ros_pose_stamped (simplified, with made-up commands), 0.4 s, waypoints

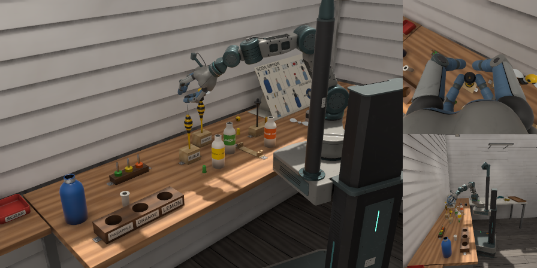R 451 432 306, 50 58 -64, 24 -81 -54, 34, tips 0 -25 155, 21 0 154, 0 28 157, -28 0 156. Base. Camera -1090 977 859, 85 -34 -41, -38 -92 -3
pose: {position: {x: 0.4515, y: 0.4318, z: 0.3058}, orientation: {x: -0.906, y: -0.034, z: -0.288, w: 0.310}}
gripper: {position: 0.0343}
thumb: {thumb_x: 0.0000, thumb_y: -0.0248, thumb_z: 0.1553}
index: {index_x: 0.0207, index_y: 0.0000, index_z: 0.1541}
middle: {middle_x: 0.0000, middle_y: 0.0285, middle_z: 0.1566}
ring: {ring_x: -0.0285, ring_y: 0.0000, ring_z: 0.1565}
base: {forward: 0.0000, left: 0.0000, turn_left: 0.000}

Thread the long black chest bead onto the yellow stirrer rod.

pose: {position: {x: 0.4526, y: 0.4330, z: 0.3002}, orientation: {x: -0.906, y: -0.034, z: -0.287, w: 0.309}}
gripper: {position: 0.0196}
thumb: {thumb_x: 0.0000, thumb_y: -0.0249, thumb_z: 0.1545}
index: {index_x: 0.0206, index_y: 0.0000, index_z: 0.1537}
middle: {middle_x: 0.0000, middle_y: 0.0213, middle_z: 0.1538}
ring: {ring_x: -0.0213, ring_y: 0.0000, ring_z: 0.1537}
base: {forward: 0.0003, left: 0.0000, turn_left: 0.000}
